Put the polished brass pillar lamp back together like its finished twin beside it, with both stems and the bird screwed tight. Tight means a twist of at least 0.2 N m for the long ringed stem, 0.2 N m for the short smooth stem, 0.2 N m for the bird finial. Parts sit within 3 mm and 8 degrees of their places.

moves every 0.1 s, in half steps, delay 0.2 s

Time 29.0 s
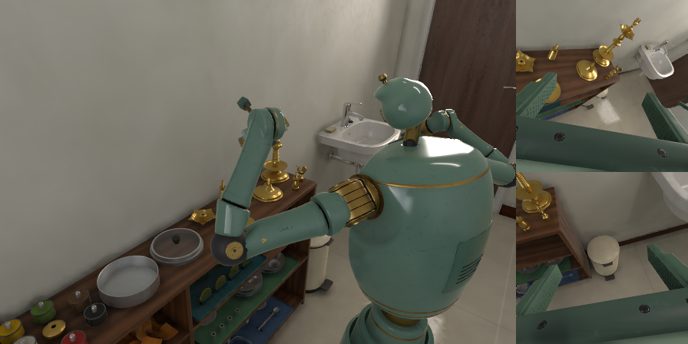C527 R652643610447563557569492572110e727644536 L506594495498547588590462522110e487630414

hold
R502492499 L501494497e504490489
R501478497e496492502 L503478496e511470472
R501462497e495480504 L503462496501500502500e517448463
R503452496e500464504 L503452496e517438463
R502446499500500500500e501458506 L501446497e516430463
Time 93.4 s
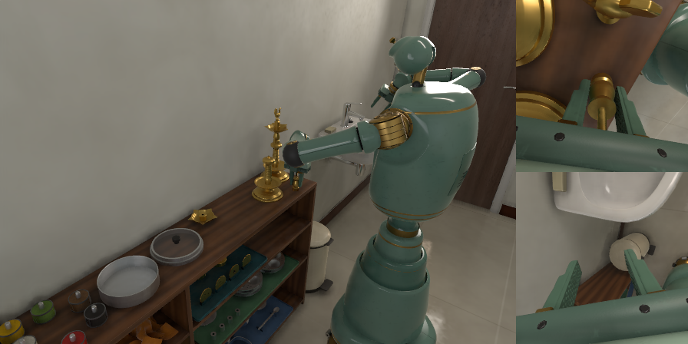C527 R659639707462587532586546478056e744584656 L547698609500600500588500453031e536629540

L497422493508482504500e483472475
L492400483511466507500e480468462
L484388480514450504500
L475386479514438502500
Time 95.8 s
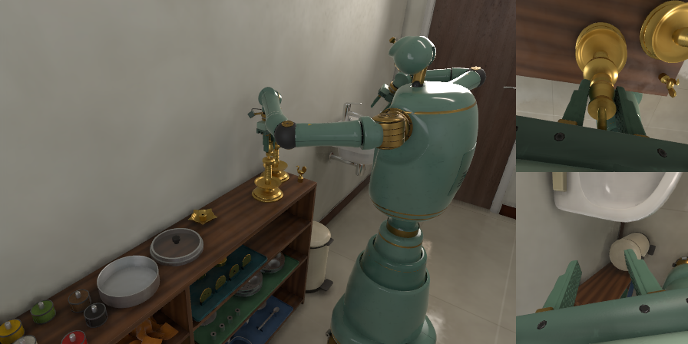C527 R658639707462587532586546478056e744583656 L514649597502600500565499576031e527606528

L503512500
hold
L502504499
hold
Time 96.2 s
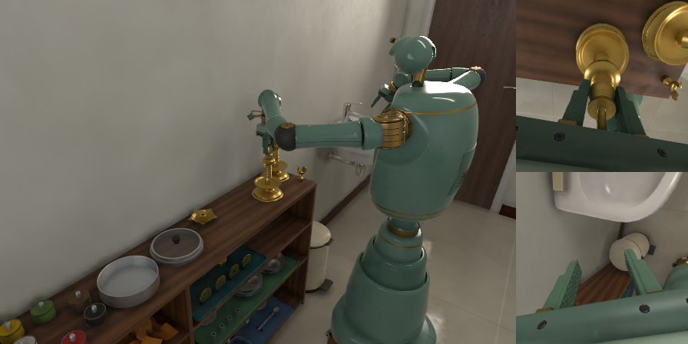C527 R659639707462587532586546478056e744583656 L514651597501600500565499576031e527607527

hold
L502504499500550500500e500500500
L502504499502600499500
L500502500502614499500
L500502500500618497500
L499502498500618497500
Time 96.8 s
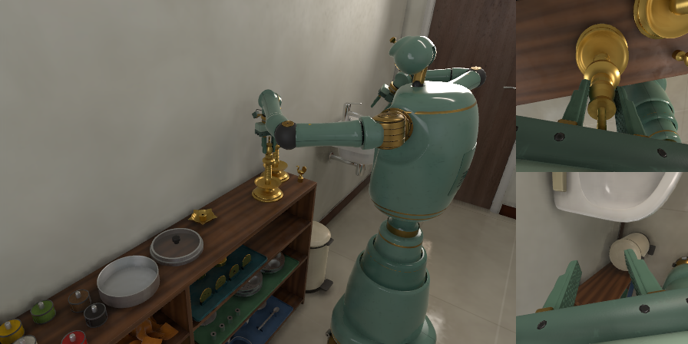C527 R659639707462587532586546478056e744583656 L514651597501600500593499537031e527606527

L499500498502616496500
L499500498502616496500e499488498
L499500498502616499500
L497498500502616499500
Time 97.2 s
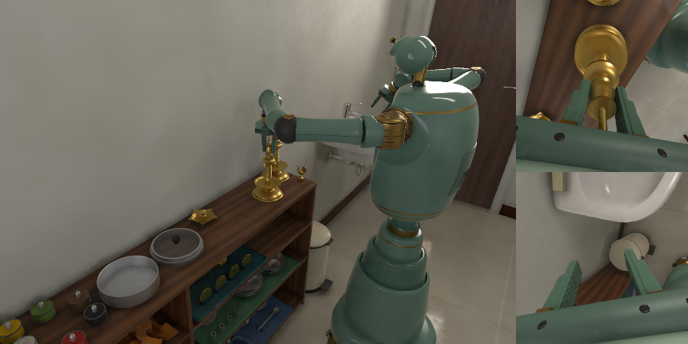C527 R659639707462587532586546478056e744583656 L515651597501600500586499449031e527600526

L497498500500616497500
L497498500502614499500
L497498500502608499512
L496498501500566500500
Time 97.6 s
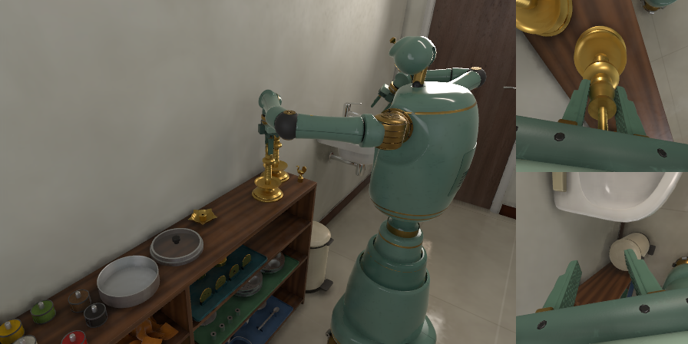C527 R659639707462587532586546478056e744584656 L515651597502600500515500401031e527597526

L497500500500512500500
L502500499500452500500
L502498499500404503500
L500498500498386501500e500522500
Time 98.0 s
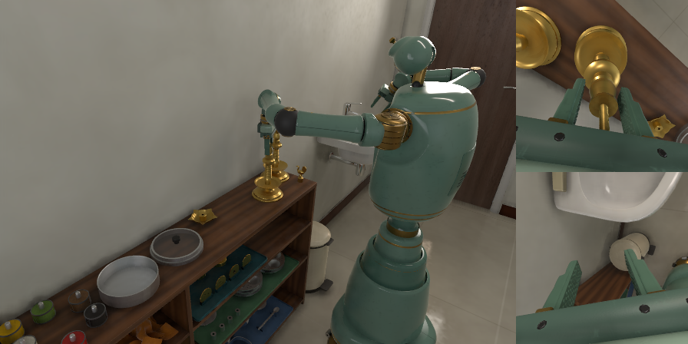C527 R659639707462587532586546478056e744584656 L514651597502600499482500402043e527594527

L500500500498386501500
L502500499498384501500
L502500499498382501500
L502500499498384501500
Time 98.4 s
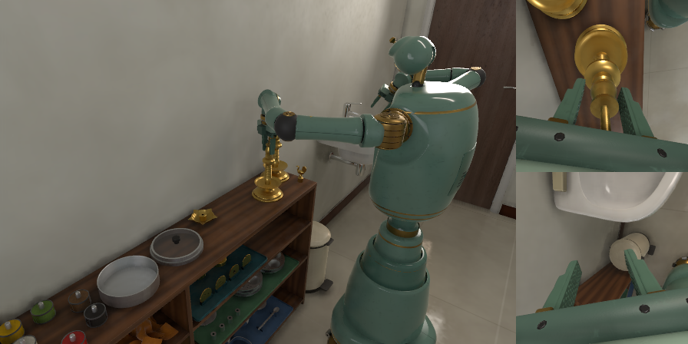C527 R659639707462587532586546478056e744584656 L514651597502600500563499422043e527598527

L500500500498384501500e501524502
L500500500497384502500
L502500499497384502500
L503500500498384501500
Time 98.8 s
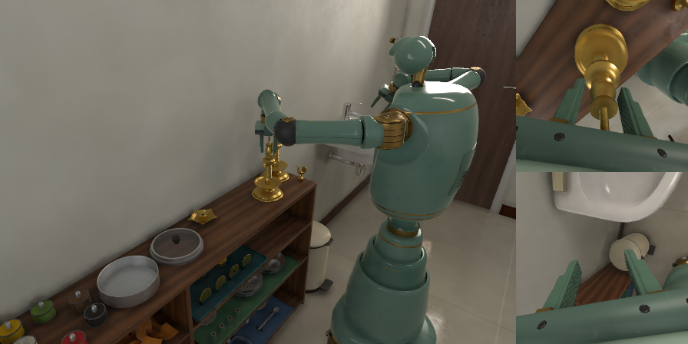C527 R659639707462587532586546478056e744584656 L514651597502600500600498501043e527603527

L502500499498384501500
L500500500497384502500
L500500500497384502500
L502500499498384501500e500504500
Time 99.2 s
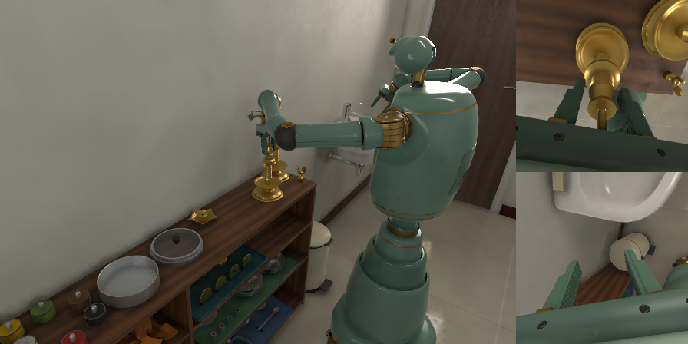C527 R659639707462587532586546478056e744584656 L514651597502600500561499579043e527607527

L502500499498386501500e499494498
L502498499497384502500e500496500
L500498500497382502500
L500500500498384501500e500500500
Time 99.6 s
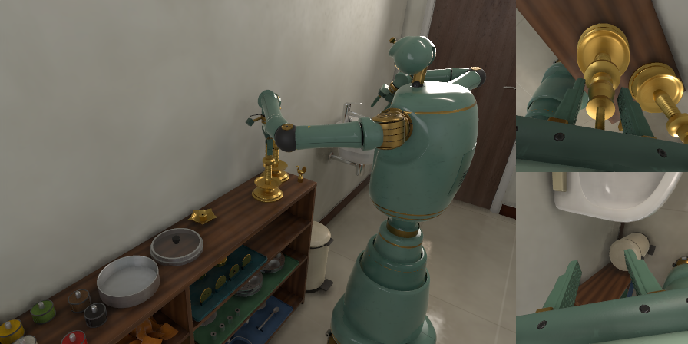C527 R659639707462587532586546478056e744584656 L514651597502600500477501597043e527608527

L500500500498384501500e499494498
L500498497498384501500
L502500499498384501500e500502500
L500500500498382501500
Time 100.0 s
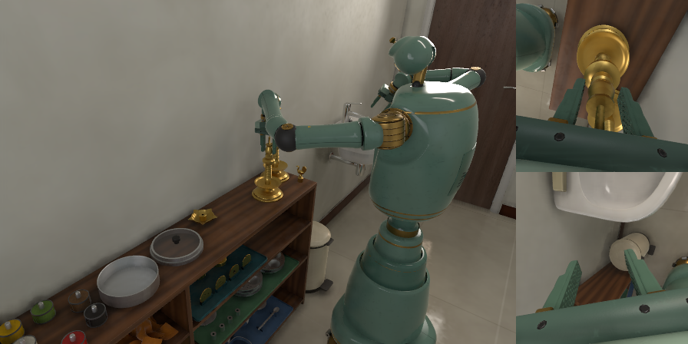C527 R659639707462587532586546478056e744584656 L514651597502600500409502542043e527608528

L500498500498392501476
L502500499498434501500
L502500499500490500500
L502500499500550500500
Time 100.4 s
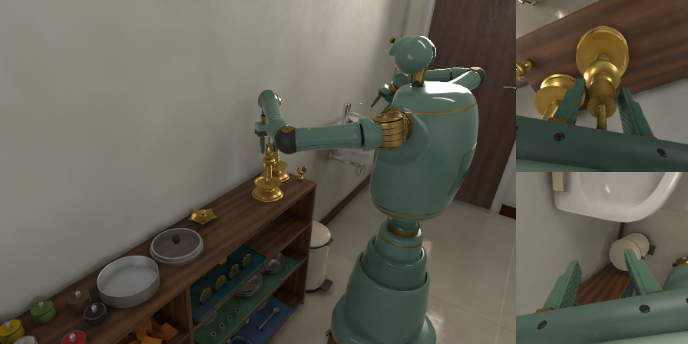C527 R659639707462587532586546478056e744584656 L514651597502600500407501462031e528611528

L500500500502594499500
L500500500502614499500
L499500498502616499500
L499500498502616499500
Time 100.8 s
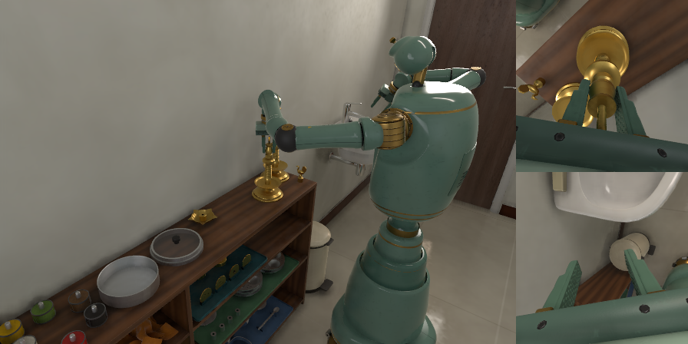C527 R659639707462587532586546478056e744584656 L514651597501600500400501507031e527609528

L499500498502616499500
L499498498502616499500
L497498500502616499500
L497498500502616499500
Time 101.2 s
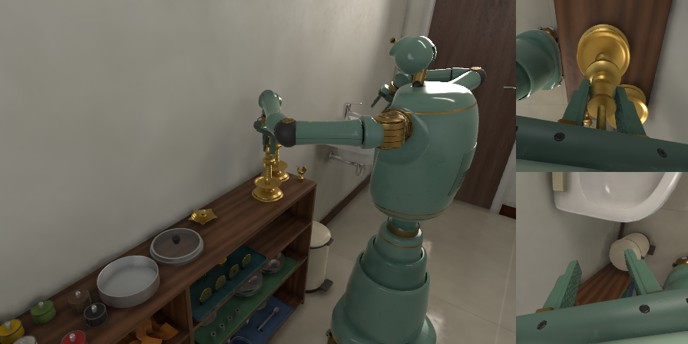C527 R659639707462587532586546478056e744584656 L515651597502600500444501583031e527604527

L497498500502618499500
L496498501503616500500
L496498501503616500500
L496498501504616499500
